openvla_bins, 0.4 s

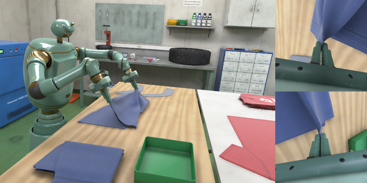R -153 47 1151, 44 87 23, 88 -36 -33, 3. L -10 -24 1585, 45 88 16, -87 40 28, 5. Base. Camera 525, 5 -96 -28

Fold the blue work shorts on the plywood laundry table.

103 137 136 127 129 125 0 113 133 133 127 129 124 0 128 128 128
